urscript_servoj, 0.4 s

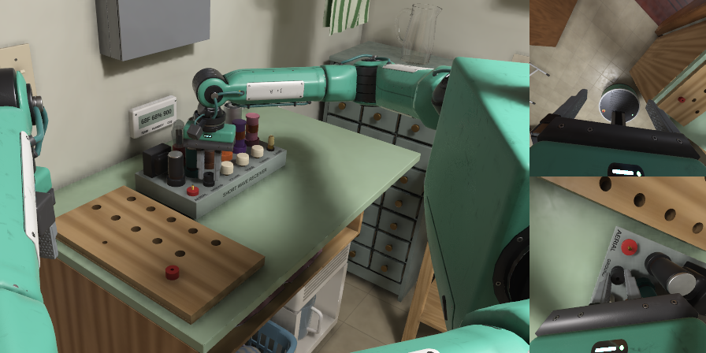R joints 50 68 -54 96 -103 89 -70, 552 -487 978, 0 1 -100, 100 6 0, 25. L joints 91 31 -80 91 -89 101 -120, 623 135 1165, 0 0 -100, 0 -100 0, 110. Torso joints 730. Base. Camera 310 555 1572, 9 -87 -49, -99 -14 6
servoj([0.8715, 1.1949, -0.9437, 1.6751, -1.8053, 1.5526, -1.2275]) # right
rq_move(198) # right
servoj([1.5965, 0.5460, -1.3958, 1.5913, -1.5450, 1.7590, -2.0917]) # left
rq_move(0) # left
set_torso([0.730])
set_base([0.000, 0.000, 0.0000])

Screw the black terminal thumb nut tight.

servoj([0.8478, 1.1875, -0.9105, 1.6746, -1.8156, 1.5707, -0.3805]) # right
rq_move(255) # right
servoj([1.5962, 0.5468, -1.3959, 1.5931, -1.5453, 1.7586, -2.0907]) # left
set_base([0.000, 0.000, -0.0003])
